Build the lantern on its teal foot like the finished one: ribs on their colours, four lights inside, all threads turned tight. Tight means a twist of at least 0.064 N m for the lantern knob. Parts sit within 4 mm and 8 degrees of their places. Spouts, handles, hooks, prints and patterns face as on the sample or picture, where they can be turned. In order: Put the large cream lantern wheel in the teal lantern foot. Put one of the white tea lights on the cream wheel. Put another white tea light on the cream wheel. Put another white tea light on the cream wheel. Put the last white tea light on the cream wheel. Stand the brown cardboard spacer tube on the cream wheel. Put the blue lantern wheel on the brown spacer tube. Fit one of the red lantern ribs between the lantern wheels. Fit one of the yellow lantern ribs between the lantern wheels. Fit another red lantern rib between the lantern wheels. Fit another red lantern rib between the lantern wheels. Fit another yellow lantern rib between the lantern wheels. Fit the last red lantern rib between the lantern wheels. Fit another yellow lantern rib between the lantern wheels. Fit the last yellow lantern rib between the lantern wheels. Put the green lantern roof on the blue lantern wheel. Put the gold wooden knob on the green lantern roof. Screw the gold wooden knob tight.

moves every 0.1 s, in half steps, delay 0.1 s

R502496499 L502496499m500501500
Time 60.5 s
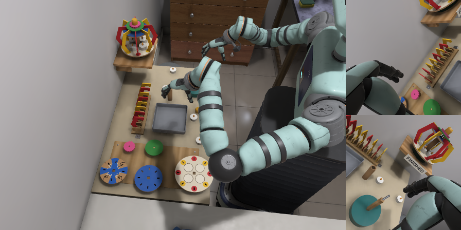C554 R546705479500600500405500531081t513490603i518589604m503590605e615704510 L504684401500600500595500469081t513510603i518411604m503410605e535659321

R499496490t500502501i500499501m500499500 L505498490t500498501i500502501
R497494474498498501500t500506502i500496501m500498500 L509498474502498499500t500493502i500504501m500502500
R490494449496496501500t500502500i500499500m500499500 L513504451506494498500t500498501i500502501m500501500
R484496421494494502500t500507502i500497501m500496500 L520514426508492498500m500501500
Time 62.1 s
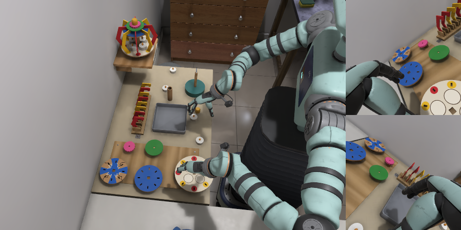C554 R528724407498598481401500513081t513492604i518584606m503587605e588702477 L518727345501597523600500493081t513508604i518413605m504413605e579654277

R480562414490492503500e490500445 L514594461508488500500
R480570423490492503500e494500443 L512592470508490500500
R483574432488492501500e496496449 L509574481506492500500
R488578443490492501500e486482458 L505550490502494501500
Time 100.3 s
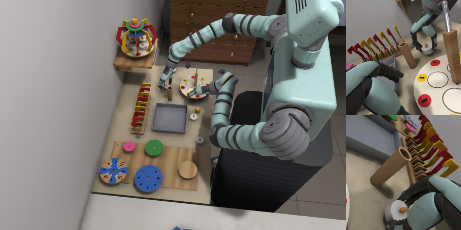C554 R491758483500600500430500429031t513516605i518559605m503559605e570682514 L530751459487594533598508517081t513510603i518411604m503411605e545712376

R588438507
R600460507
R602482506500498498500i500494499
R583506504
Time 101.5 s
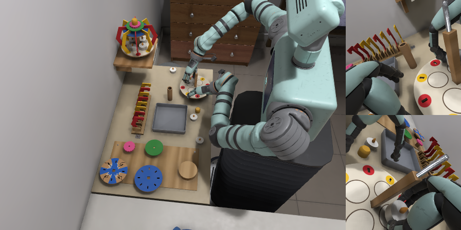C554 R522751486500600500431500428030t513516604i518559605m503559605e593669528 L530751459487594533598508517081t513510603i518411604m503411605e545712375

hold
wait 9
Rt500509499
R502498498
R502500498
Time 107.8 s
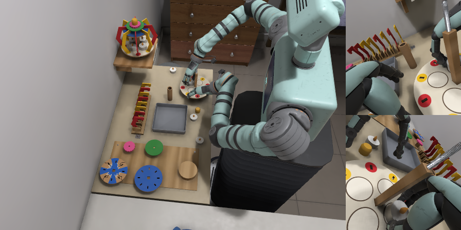C554 R522755486499600497431497428030t512516605i518559605m503559605e593672527 L530751459487594533598508517081t513510603i518411604m503411605e545712375

Rt500504500i500498500m500499500 L490482465t500493502i500505501m500505500e468496474
R500498498t500499500i500501500m500500499 L483478440i500506501e460502449
Ri500501500m500501500 L476476417i500505501m500505500e475520424
R502490498t500498500i500502500m500502500 L470480400t500497500m500500501e490530406
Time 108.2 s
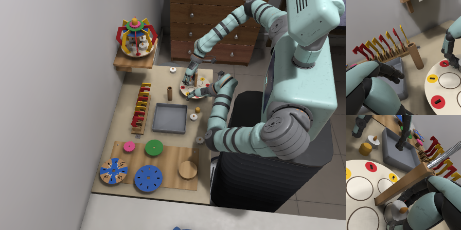C554 R521755486499600497431497428032t512515605i518560605m503560605e593672527 L528748452487594533598508517077t513505604i518416605m504415605e540712369

R502478498t500498500i500502500m500503500 L468486392t500497500m500499500e488524398
R498462502502502500500t500496500i500504500m500504500 L468490390t500499500m500501500e487514394
R490454512502504502500t500492500i500510500m500510500 L466492391e507514392
R473458537505510505500t500492500i500511500m500511500 L466494391t500501500m500503500
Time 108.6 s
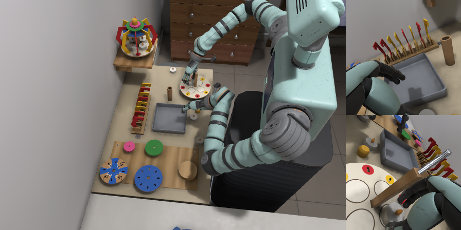C554 R521751487499600498430498429037t512513605i518562605m503563605e594669528 L521745430488594533598507516072t513502605i518418606m504415606e536717346

R456468559510518508500m500508500 L466496391
R443488578514524509500t501498500 L466498391e482468389
R435506586514526509500 L466500391e480452390
R436526584516526509500 L467500397e485444395
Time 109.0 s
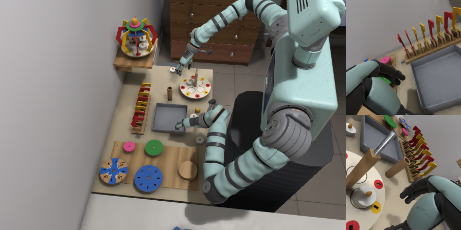C554 R512745499494600505422499437055t512505605i518573605m503573605e593666528 L513744406487594533598508516072t513503605i518418606m504418605e536714321

R444540574516524509500 L471498406e492442408
R462540551514518507500 L480498429e497454431
R480530531509512504500 L488498454e499468459
R493516514505506503500 L495500477
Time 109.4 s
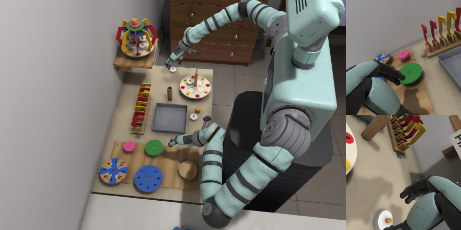C554 R500753515491598516413500451055t513505605i518573605m503573605e586672525 L507745386487594533598508516072t513503605i518418606m504418606e534702301

R499504504
hold
hold
hold
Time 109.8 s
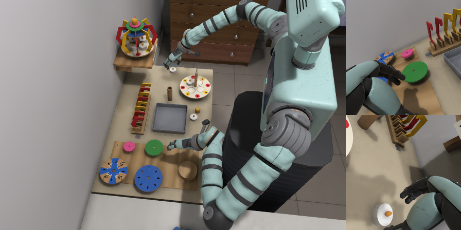C554 R499755518490598518411500454055t513505605i518573605m503573605e585674524 L506745384487594533598508517072t513503605i518418606m504418606e534700298

hold
R502510498t500504500i500495500m500495500
R502524498
R502528498t500504500m500495500
R502524498t500504500i500495500m500495500
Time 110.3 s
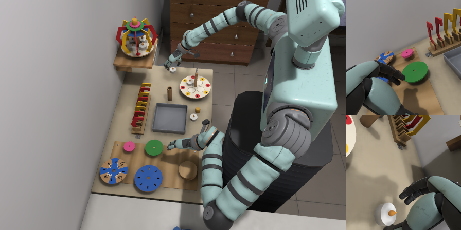C554 R499758517490598518411500454049t513508605i518570605m503570605e584676524 L506745384487594533598508517072t513503605i518418606m504418606e534700299

R502520498t500504500i500495500m500495500
R502514498t500504500i500495500m500495500
R501506496t500504500i500495500m500495500
R502500498t500504500i500495500m500495500
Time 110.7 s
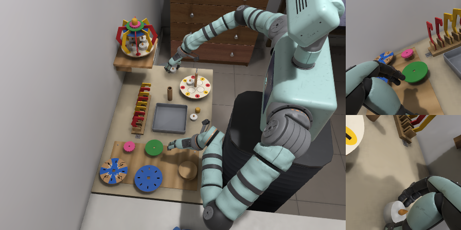C554 R498763517490598518411500454039t513512605i518564605m503564605e583680522 L506745384487594533598508517072t513503605i518418606m504418606e534700299

Rt500504500i500494500m500495500
Rt500505500i500494500m500495500
R502494498t500502500i500499500m500499500
R503484497500502500500t500506499i500497499m500499499
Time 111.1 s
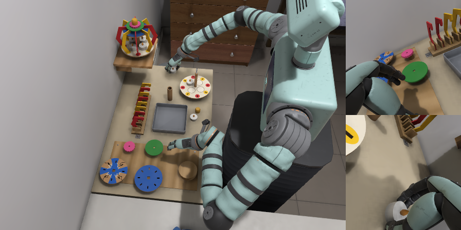C554 R498764517490598518411500454032t513515605i518559606m503559606e583680522 L506745384487594533598508517072t513503605i518418606m504418606e534700299

R509472494500504500500t500510498i500495498m500498498
R518450482500510500500t500509498m500497499
R530430467500516500500t500510498i499493499m500495499 L502496498
R533422446500520500500
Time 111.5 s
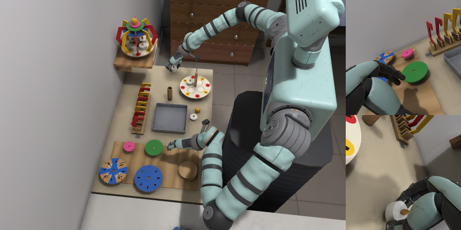C554 R500758516491598519410500457030t513516605i518559605m503559605e585674524 L506745384487594533598508517072t513503605i518418606m504418606e534700299

R533422427500524500500
R528432412500526500500
R526444402500528500500
R526462396500528498500
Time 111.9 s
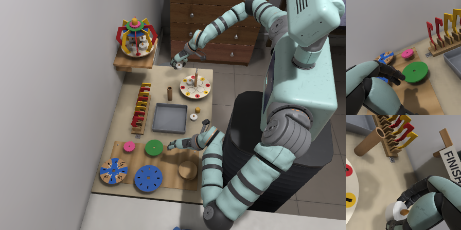C554 R507742501494598520404500473030t513516604i518558606m503558605e593671527 L506745383487594533598508517072t513503605i518418606m504418606e534700298

R533482397500526498500
R544510412498526500500
R553534433498526500500
R548550459500520500500
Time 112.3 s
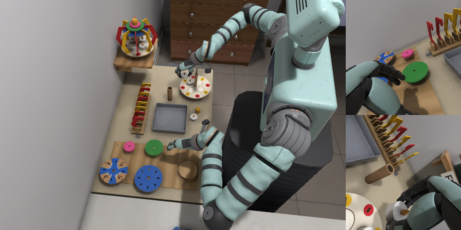C554 R515739480499598521400500493030t513516604i518558606m503558605e591681524 L506745383487594533598507517072t513503605i518418606m504418606e534700299

R538556479500514500500
R523544493500508500500
R510524500
R502510500
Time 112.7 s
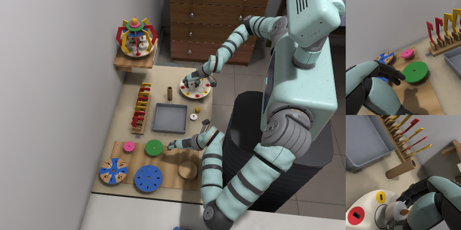C554 R523750474501598520400500505030t513516604i518558606m503558605e594692519 L506745383487594533598508517072t513503605i518418606m504418606e534700299

hold
hold
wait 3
R502498502
hold
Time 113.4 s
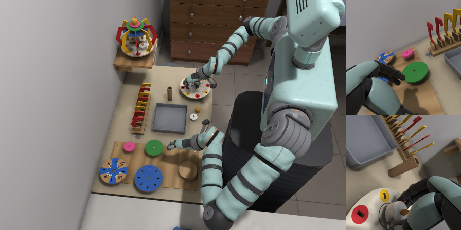C554 R523752474501598521400500505030t513516604i518558606m503558605e594692519 L506745383487594533598508517072t513503605i518418606m504418606e534700299

hold
hold
R500502500498500500500
R500508500497500503500
R502512500497500503500
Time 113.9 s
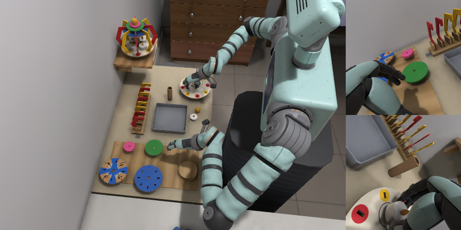C554 R523752474501598520400500505030t513516604i518558606m503558605e594692519 L506745383487594533598508517072t513503605i518418606m504418606e534700299

R502510500497500503500
R502504500
R502500500
hold
